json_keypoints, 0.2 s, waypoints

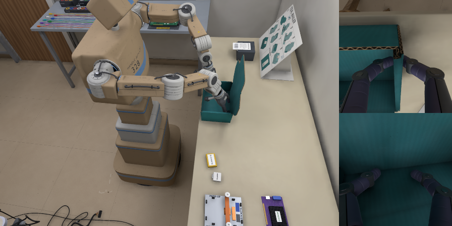R 578 -40 827, 41 22 -88, -2 97 23, 51, tips 0 -34 146, 0 34 147. L 486 104 837, 24 1 -97, -2 100 1, 5, tips 0 14 146, 0 -8 145. Base. Camera 471 -892 1822, -17 61 -78, 98 16 -9
{"right": {"points": [528.4, -66.6, 933.2, 578.7, -74.7, 818.9, 577.0, -5.4, 835.4], "thumb": [0.0, -33.7, 145.8], "index": [0.0, 34.1, 146.8]}, "left": {"points": [457.4, 102.5, 953.4, 486.2, 116.5, 837.0, 486.7, 91.0, 836.9], "thumb": [0.0, 13.7, 145.6], "index": [0.0, -8.4, 144.6]}, "base": [0.0, 0.0, 0.000]}

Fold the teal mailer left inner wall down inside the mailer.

{"right": {"points": [526.0, -64.2, 938.8, 575.2, -68.3, 825.5, 573.1, -10.5, 838.0], "thumb": [0.0, -28.0, 145.3], "index": [0.0, 25.8, 145.2]}, "left": {"points": [458.9, 101.8, 950.6, 487.6, 116.5, 834.2, 488.1, 89.0, 834.1], "thumb": [0.0, 15.8, 145.6], "index": [0.0, -10.3, 144.5]}}
